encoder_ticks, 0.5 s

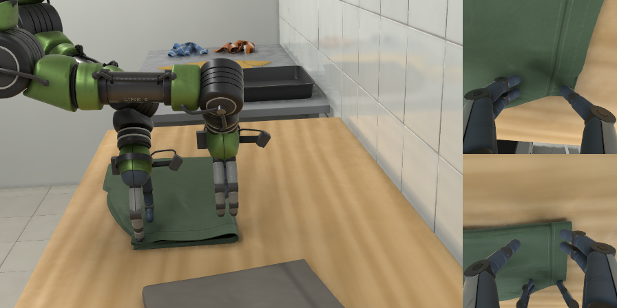R joints 11 2 84 40 -89 86, 477 -229 61, 0 0 -100, -15 -99 0, 62, tips 0 -40 145, 12 39 147, -12 39 147. L joints -55 11 67 34 -53 120, 321 -205 23, 0 1 -100, -17 -99 -1, 62, tips 0 40 145, 12 -38 147, -12 -39 147. Torso joints 755. Base. Camera 278 -1285 500, 19 93 -31, 98 -21 -5
2177,2075,3004,2504,1038,3022,62,0,-40,145,12,39,147,-12,39,147,1422,2175,2806,2434,1448,3419,62,0,40,145,12,-38,147,-12,-39,147,755,0,0,2048

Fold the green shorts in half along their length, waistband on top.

2177,2075,3003,2504,1038,3022,63,0,-41,145,12,40,147,-12,40,147,1423,2180,2790,2439,1457,3411,62,0,40,145,12,-40,146,-12,-40,147,755,0,0,2048
